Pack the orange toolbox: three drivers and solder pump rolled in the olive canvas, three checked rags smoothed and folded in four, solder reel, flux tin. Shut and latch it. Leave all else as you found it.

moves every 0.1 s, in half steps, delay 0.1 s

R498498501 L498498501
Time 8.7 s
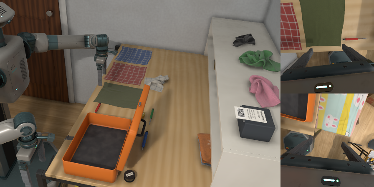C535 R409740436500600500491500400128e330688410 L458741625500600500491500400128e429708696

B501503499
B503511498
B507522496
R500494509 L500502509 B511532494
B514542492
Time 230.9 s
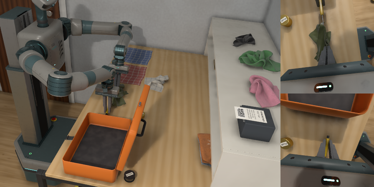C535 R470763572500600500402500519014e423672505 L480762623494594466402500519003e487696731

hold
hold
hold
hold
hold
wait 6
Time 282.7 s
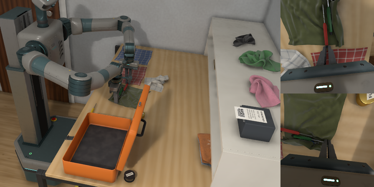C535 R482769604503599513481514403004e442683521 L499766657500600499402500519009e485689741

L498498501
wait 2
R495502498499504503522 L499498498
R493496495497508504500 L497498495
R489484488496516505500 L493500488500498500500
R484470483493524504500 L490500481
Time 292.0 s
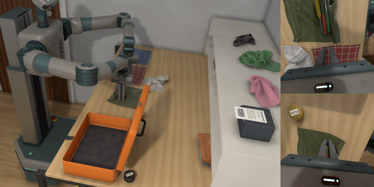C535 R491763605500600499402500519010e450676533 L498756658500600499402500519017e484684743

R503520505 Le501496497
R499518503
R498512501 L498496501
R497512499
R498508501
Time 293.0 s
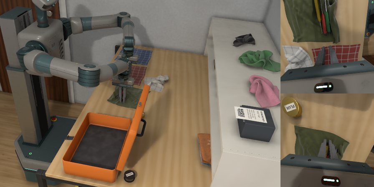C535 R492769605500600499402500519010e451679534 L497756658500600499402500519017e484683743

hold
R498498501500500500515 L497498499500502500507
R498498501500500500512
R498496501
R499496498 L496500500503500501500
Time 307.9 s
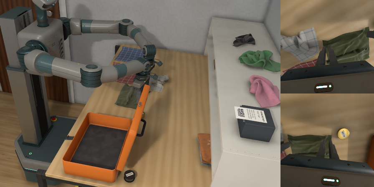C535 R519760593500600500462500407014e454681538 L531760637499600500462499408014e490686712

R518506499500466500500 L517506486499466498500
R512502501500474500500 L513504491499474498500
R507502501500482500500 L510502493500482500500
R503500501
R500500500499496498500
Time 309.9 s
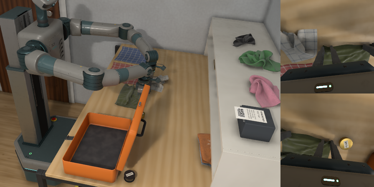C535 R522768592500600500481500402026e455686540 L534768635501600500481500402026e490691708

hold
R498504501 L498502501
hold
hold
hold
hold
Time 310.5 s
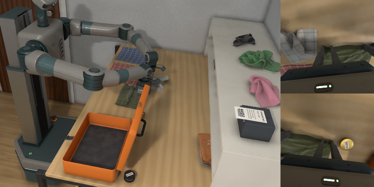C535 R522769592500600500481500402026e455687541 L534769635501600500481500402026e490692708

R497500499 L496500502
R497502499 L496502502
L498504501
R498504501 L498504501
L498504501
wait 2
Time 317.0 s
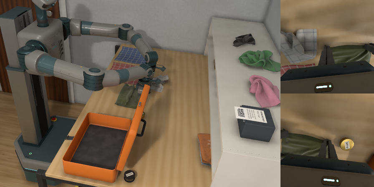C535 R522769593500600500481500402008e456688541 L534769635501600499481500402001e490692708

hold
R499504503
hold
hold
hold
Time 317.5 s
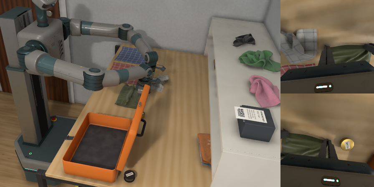C535 R522769593500600500481500402008e456688541 L534769635501600500481500402001e490692708

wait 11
R498498501
hold
hold
hold
R498500501500500500503
hold
hold
hold
hold
hold
R500498500500500500495
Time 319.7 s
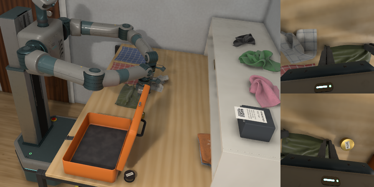C535 R522769593500600500481500402011e456687541 L534769635501600500481500402001e490692708

R500498500500500500495
hold
R497502499
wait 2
R497502499500500500490
hold
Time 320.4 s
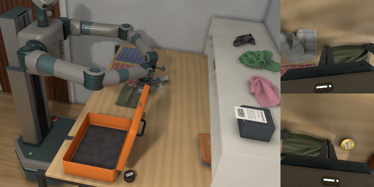C535 R523769593500600500481500402003e456687541 L534769635501600499481500402001e490692708

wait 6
R497500499 L496502502
R496498502497502499500 L496498502
R495492503 L495490503
R493482504 L495480503503498501500
R493474504500500500500 L493470504
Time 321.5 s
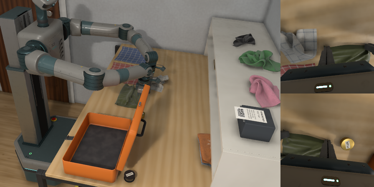C535 R522768593501600499480499402003e456687541 L534768635501600500481500402001e490691709

R493468504 L490466503
R493468504 L490464503
R491468505 L488464504
R488468507 L485464506
R481470508499500498500 L480466509
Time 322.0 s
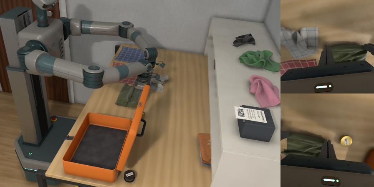C535 R521762594501600500480500402003e455683541 L532761636500600501482501402001e490687710

R478470510 L474466507499502498500
R475470509498500496500 L471468509498500496500
R475470509498500496500 L467468511500500496500
R473472510498500496500 L467468511500500496500
R473474510498500496500 L467468511e496478522
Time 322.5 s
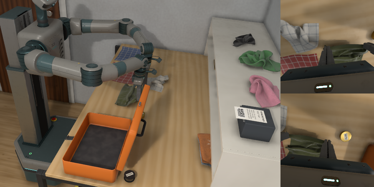C535 R516756596503600498480499402003e453679538 L526754638503600500481501402001e490683716

R473474510500500496500 L467470511498500496500
R472476511499500494500 L465474512500500496500
R468480513499500494500 L464478513499500494500
R465484512498500492500 L462484514500500491500
R465488512499500489500 L459488513497500490500
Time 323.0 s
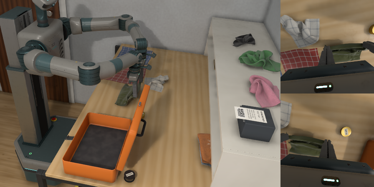C535 R510751599508600497480499402003e451675535 L519749640508600499481501402001e489679722

R464490513499500489500 L459492513498500488500
R462492514499500489500 L459492513498500488500
R462492514498500488500 L459494513498500488500
R463492511498500488500 L459494513498500488500
R465494512498500488500 L459496513498500488500
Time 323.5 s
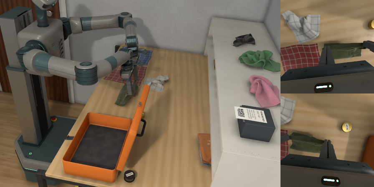C535 R502749601518598496480500402003e448673531 L510748643519598497481501402001e487678729

R465498512497500486500e494488494 L464498513497500486500e494494519
R467502511496500484500 L465504510497500486500e496496518
R469506510495500482500 L466508509496500484500
R469508510495500482500 L466510509497500481500
R471510509497500481500 L467512511497500481500
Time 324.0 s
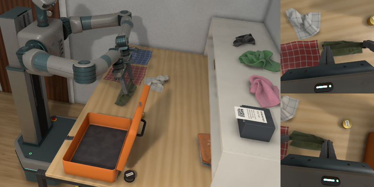C535 R496750603529595493480499402003e447671530 L503749645529595495482500402001e486677733

R471510509497500481500 L469512510497500481500
R470510507497500481500 L469512510497500481500
R471510509495500482500 L471510509497500481500
R474508507496500484500 L472510508498500483500
R479506507498500488500 L478506505498500488500
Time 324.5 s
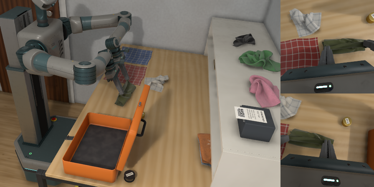C535 R490753605542590491480499402003e448673530 L497752647543590492481500402001e486679734

R486502503498500492500 L484504504498500492500
R492502502
R496500502499500498500
hold
hold
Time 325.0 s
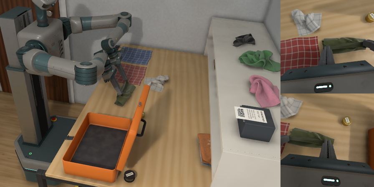C535 R488753606546588490480499402003e448674531 L495752648546589492482500402001e486680734

hold
hold
hold
hold
hold
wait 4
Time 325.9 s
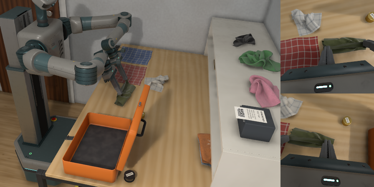C535 R488753606546588490480499402003e448674531 L495752648546589492481500402001e486680734

hold
hold
hold
hold
hold
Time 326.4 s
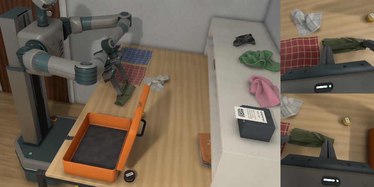C535 R488753606546588490480499402003e448674531 L495752648546589492481500402001e486680734

hold
hold
hold
hold
hold
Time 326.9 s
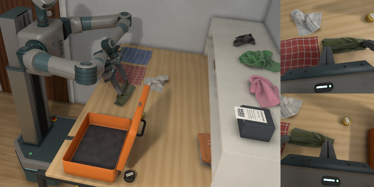C535 R488753606546588490480499402003e448674531 L495752648546589492481500402001e486680734

hold
hold
hold
hold
hold
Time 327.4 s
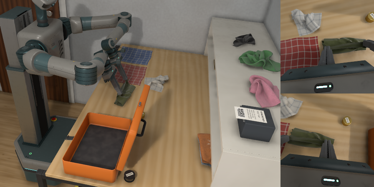C535 R488753606546588490480499402003e448674531 L495752648546589492481500402001e486680734

hold
hold
hold
hold
hold
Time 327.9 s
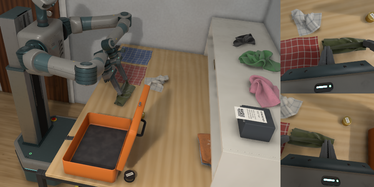C535 R488753606546588490480499402003e448674531 L495752648546589492481500402001e486680734

hold
hold
hold
hold
hold
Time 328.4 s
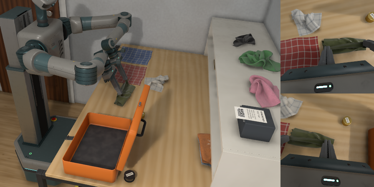C535 R488753606546588490480499402003e448674531 L495752648546589492481500402001e486680734

hold
hold
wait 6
R496498500501500497500 L496500500501500497500
R494500501500500496500 L494502501
R491504500499500494500 L492504502499502494500
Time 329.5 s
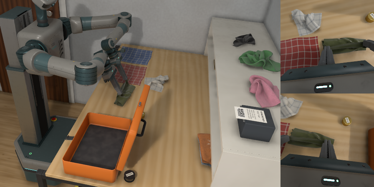C535 R488754606547588490480500402003e448674531 L495753648547588492481501402001e486680734

R488506502498500492500 L489506501498502492500
R486508503497500490500 L487510505497500490500
R484510504498500488500 L484510504498500488500
R484510504498498488500 L484512504498500488500
R483510502498500488500 L483512502498502488500e502516487
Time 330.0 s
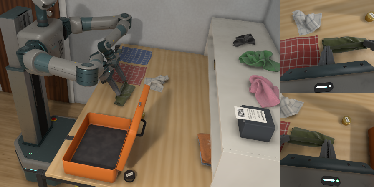C535 R485756606553584489480500402003e450677532 L493755648553584490481500402001e487683733

R483510502498500488500 L484512504498500488500e503516489
R484510504498500488500 L484510504498500488500e503514485
R484512504498498488500 L485512506498500488500
R486512503499500489500 L486512503498500488500
R488512502499500489500 L488514502499500489500
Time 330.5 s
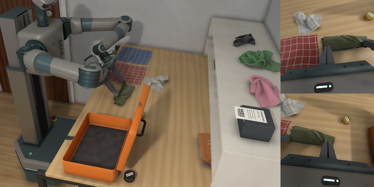C535 R482759607561578488481500402003e452681535 L489758649561578488480500402001e488687730

R488510502498500492500 L489512501498500492500
R488510502498500492500 L490510503498500492500
R490510503498500492500 L490510503498500492500
R490510503497500490500 L488512502498500492500
R489512501498500492500 L489512501500500491500
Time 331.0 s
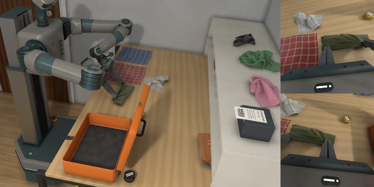C535 R480761608566574487481500402003e454685538 L487761650565574487480500402001e488692728

R489512501498500492500 L489514501500500491500
R491512500500500491500 L491512500500500491500
R492510502498500492500 L490512503498500492500
R492510502498500492500 L492510502498500492500
R492506502 L492508502
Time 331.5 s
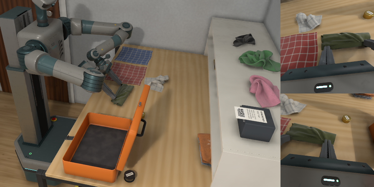C535 R479764608570570486481500402003e455690540 L486764650570570486480500402001e488697725

R494504501
hold
hold
hold
hold
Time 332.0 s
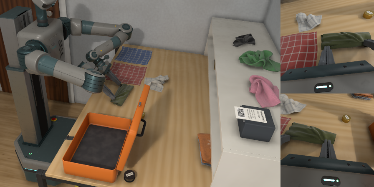C535 R478764608571569486481500402003e455691541 L485764650570570486480500402001e488698724

hold
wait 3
R497498499499500498514 L498500501499500498515
hold
hold
hold
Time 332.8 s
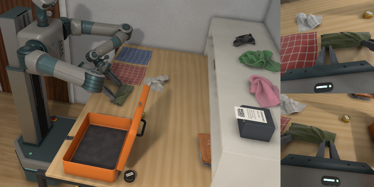C535 R478764608571569486481500402017e456692541 L485765650571569486480500402016e488699724

hold
hold
hold
hold
hold
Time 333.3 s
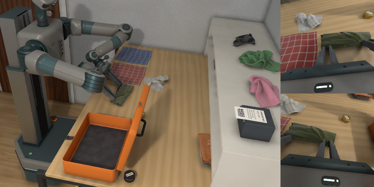C535 R478764608571569486481500402017e456692541 L485765650571569486480500402016e488699724

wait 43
L497496499
R496496500501500502500 L496494500
R491492500 L494494501501500502500
R485488501502500504500 L494494501
R485490501
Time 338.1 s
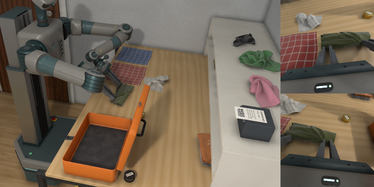C535 R477764608570570487481500402017e455691541 L485764650570570486480500402016e488698724

hold
R496496500
hold
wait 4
R498496501 L498496501501500502500
R498494501499500503500 L498494501e501486502
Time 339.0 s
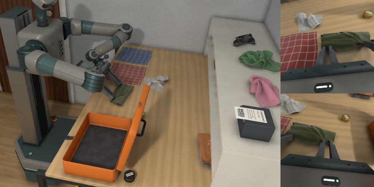C535 R476763608570570487481500402017e455690541 L485764650570570486480500402016e488698724

R497488499501500506500 L498488501501500506500
R497484499500500509500 L496482500501500511500
R497478499501502511500 L496478500503500514500
R497478499502502512500 L496474502503500514500
R499476498507506512500 L499476503506504515500
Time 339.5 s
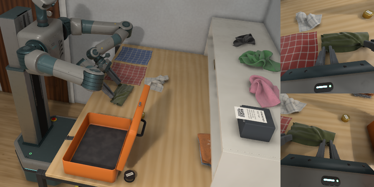C535 R476760608566574487481500402017e454686539 L484761650565575487480500402016e488692726

R501478497509510513500 L501476502509510516500
R501480497513518516500 L503478501513516516500
R503482496517524516500 L504480503516524517500
R504482495519528515500e485486476 L505482504517528516500
R505484493521530514500 L506482503519532515500
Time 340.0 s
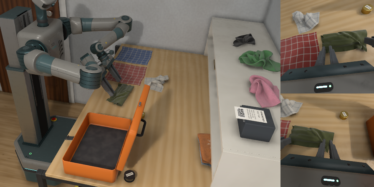C535 R476756607554583487467507406017e452682534 L485756651553584488467507406016e487682733

R507484492522532515500 L506484503519532515500e488452525
R505486493522532515500 L508482502519532515500
R505486493520534516500 L506482503520532516500
R505486493520532516500 L506484503522532515500
R505484493520532516500 L506484503521534514500
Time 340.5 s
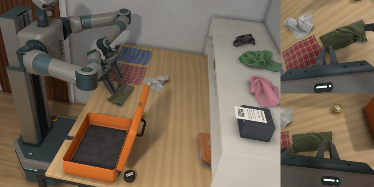C535 R478753606542590488446515417017e448681529 L487753651542590489447515417016e485673737

R507484492521532514500 L506484503519534515500
R507488492518534513500 L508486502518534513500
R508492494518536513500 L510488501517534514500
R509494495514536513500 L510494501514536513500
R509498495511538512500 L512498501511538512500
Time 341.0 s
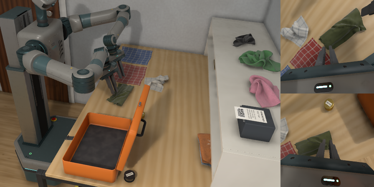C535 R480751604529595493425518436017e445682526 L489751652530595493425519436016e483668738

R509500495510538510500 L512500501510538510500
R511502494510538510500 L512500501508538511500
R510502493508538511500 L512500501508540511500e498500505
R511500492508540511500 L512502501508540511500e499500503
R511500494507540510500 L513502500507540510500
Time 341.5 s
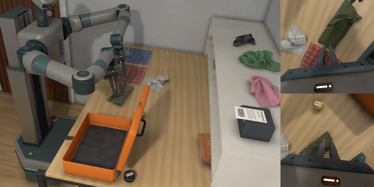C535 R483751602517598493407514465017e446684526 L492751652517598493407514465016e483668740

R511500494507540510500 L513502500507538510500
R511502494507538510500e502502504 L511500499508538511500
R512502493508538511500 L511500499508540511500
R512502493508538511500 L511502499508540511500e507506483
R511500494508540511500 L512500501507538510500
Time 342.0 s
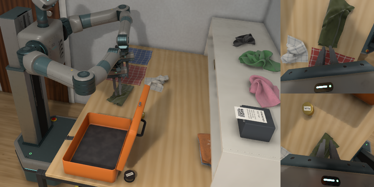C535 R486752601507600495400507495017e446684527 L495752652507600495400507495016e483669738

R508500494507538510500 L512502501507536510500
R508502494506534508500 L509502500507534510500
R507500496506526506500 L506500499506526506500
R505500497505516504500 L504498500505518504500
hold
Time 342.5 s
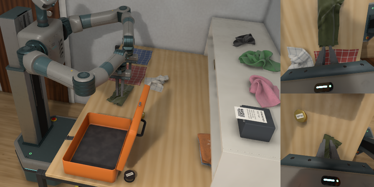C535 R488752600500600499401501517017e446685526 L498752652500600499401501517016e485670735

hold
R498498501500502500500
hold
hold
R496500502500500500540 L500502500500500500540
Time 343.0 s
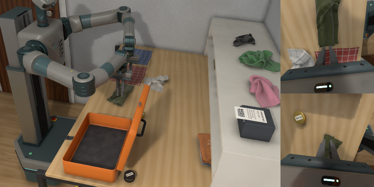C535 R488752600500600500402500520017e446686526 L498752652500600500402500519017e485670735

R496502500500500500540 L500504500500500500540
R492508502500500500540 L500508500500500500540
R489512501500500500540 L500512500499500498540
R488518504502498499540 L499518498499500498537
R488520504502498499540 L499520498
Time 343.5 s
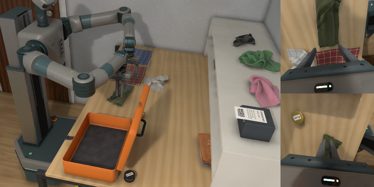C535 R487754600500600500402500520028e446687526 L498754652500600500402500519108e485672735

R490524503502500499540 L499524498
R492524502500500500526 L500524500
R494528501 L500526500
R496528500 L500528500
R497528499 L498528501
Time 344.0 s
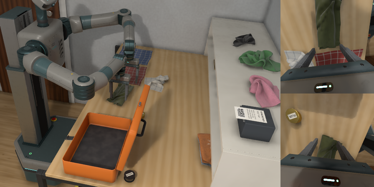C535 R485760600500600500402500519083e446691525 L499760651500600500402500519108e486675734

R498526501 L498528501
R498524501 L497524499
R498520501 L497520499
R500516500 L498516501e502506492
R498512501 L498512501
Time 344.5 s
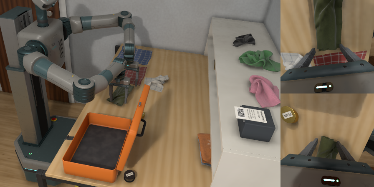C535 R485766600500600500402500519083e445694525 L499766651500600500402500519108e486678733

R498512501 L498510501
R497512499 L498512501
R497510499 L498512501
R498508501 L498510501
R498506501 L497506499
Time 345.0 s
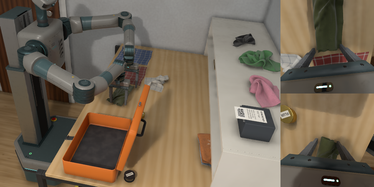C535 R485769600500600500402500519083e445695525 L499769652500600500402500519108e487679733

R498504501
hold
hold
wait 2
R498498501499500498497 L498498501500500500497
hold
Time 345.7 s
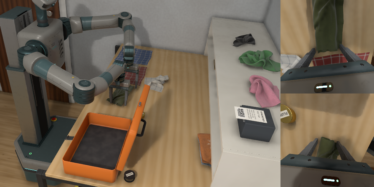C535 R485769600500600500402500519081e445696526 L499769651500600500402500519105e487680733

R498498501500500500497 L498498501500500500497
R498498501500500500497
R498498501500500500497 L500498500500500500497
R498498501500500500497
R498498501500500500497 L498498501500500500497
